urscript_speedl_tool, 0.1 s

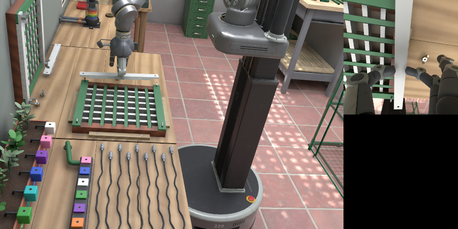R -126 744 1439, -1 100 3, -19 -3 98, 22, tips 0 -25 158, 30 100 174, 0 21 161, -30 100 174. Base. Camera 1600, 7 54 84, 99 -13 0

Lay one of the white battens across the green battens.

speedl(in_tool([-0.015, -0.034, 0.014, -0.03, 0.05, 0.16]), a=5)
rq_move(243)
set_thumb([0.000, 0.000, 0.000])
set_index([0.000, 0.000, 0.000])
set_middle([0.000, 0.000, 0.000])
set_ring([0.000, 0.000, 0.000])
set_base([0.000, 0.000, 0.00])
